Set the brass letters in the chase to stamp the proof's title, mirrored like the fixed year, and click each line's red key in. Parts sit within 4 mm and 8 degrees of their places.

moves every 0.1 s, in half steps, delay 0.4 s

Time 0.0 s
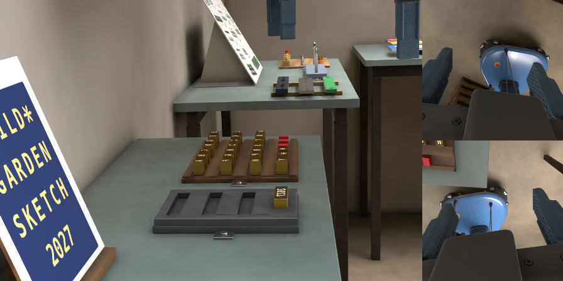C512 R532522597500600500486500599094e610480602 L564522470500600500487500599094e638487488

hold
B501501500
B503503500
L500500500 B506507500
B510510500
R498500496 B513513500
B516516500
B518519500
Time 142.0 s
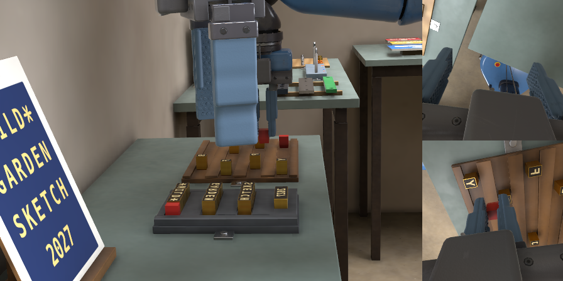C512 R515555518500600501401500513016e596497515 L498522380500600500486500599094e572487398

R460500398
R460500398
R460500400
R461500407
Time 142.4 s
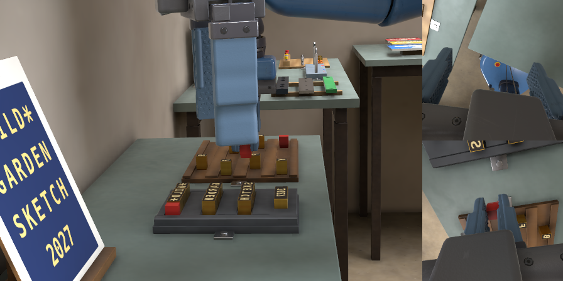C512 R507555496500600501401500513016e586497513 L498522380500600500486500599094e572487398

R467504415
R475510436
R483514459
R492510479
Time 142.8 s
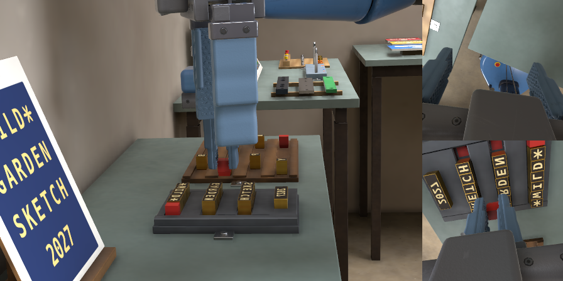C512 R498555473500600500401500513016e573493505 L498522380500600500486500599094e572487398

hold
hold
hold
hold
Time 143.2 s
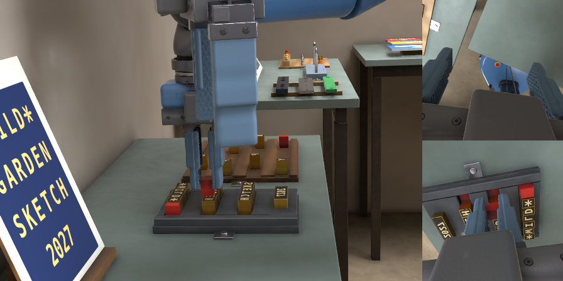C512 R493557461501600500401501513016e564489498 L498522380500600500486500599094e572487398

hold
R500516500
R500532500
R500530500
R500520500
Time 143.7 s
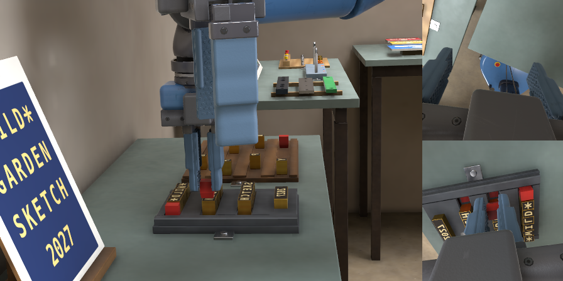C512 R493557461500600500401500513016e563489497 L498522380500600500486500599094e572487398

R500514500
R500510500500500502517
hold
R500500500
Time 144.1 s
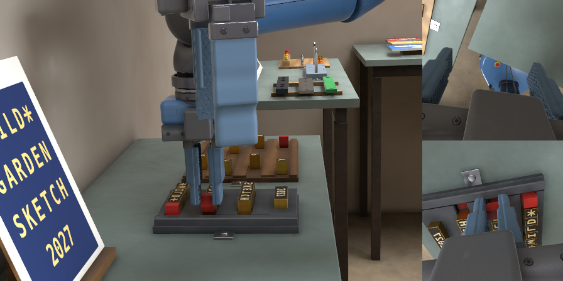C512 R493563460500600500401500513016e562488497 L498522380500600500486500599094e572487398

hold
hold
hold
hold
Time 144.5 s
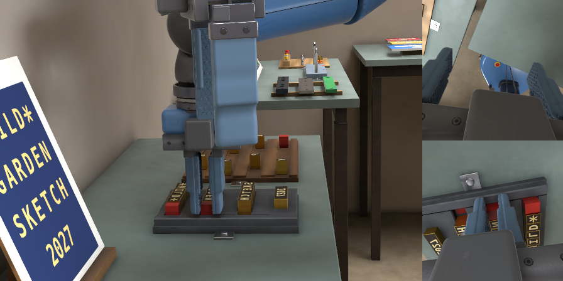C512 R493565460500600500401500513016e562488497 L498522380500600500486500599094e572487398

hold
hold
hold
hold
hold
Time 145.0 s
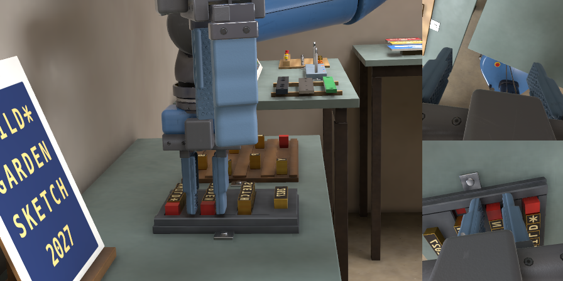C512 R493565460500600500401500513033e562488497 L498522380500600500486500599094e572487398

R500484500
R500472500500500500467
R502480500
hold
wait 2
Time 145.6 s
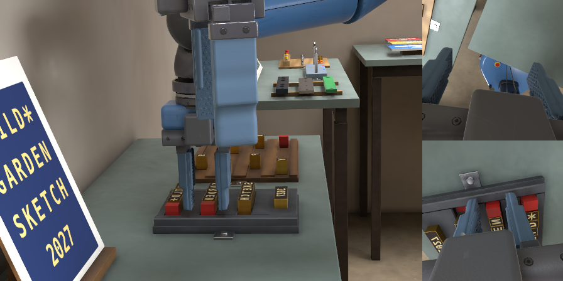C512 R493563460499600500401500513033e563488497 L498522380500600500486500599094e572487398

hold
hold
hold
R500500500
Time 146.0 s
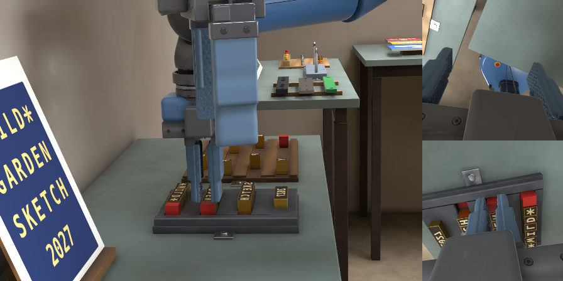C512 R493561460500600500401500513006e563489497 L498522380500600500486500599094e572487398

R500508500
R500514500
R502516500
R500516500
R500522500
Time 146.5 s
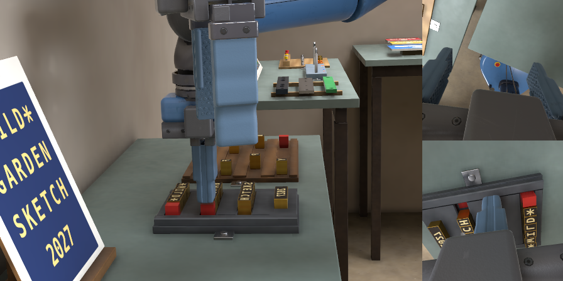C512 R493561460500600500401500513000e563488497 L498522380500600500486500599094e572487398

R500528500
hold
hold
hold
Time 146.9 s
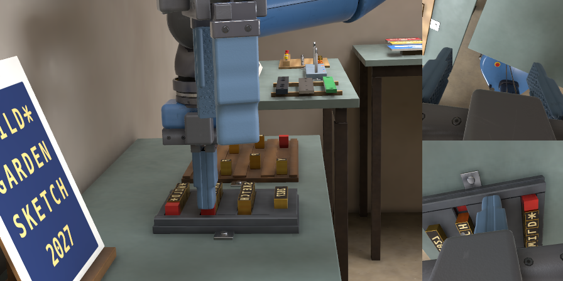C512 R493563460499600500401499513000e562488497 L499522380500600500486500599094e572487398

hold
hold
R502498504
R505472512500500500528
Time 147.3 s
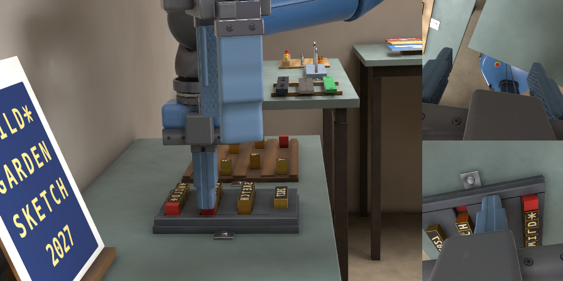C512 R493563460499600501401499513000e562488496 L499522380500600500486500599094e572487398

R511462537
R525474566
R535488587
R538496595
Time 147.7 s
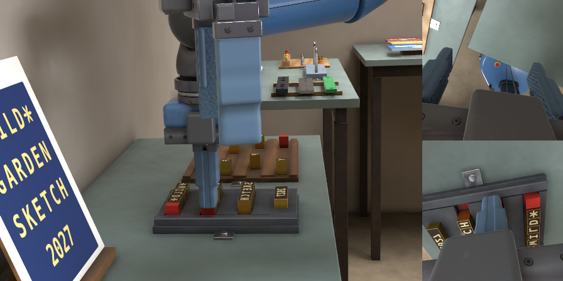C512 R493562461500600501401500513000e562488497 L498522380500600500486500599094e572487398

R536500597
R534500595
R534502595
R534502595
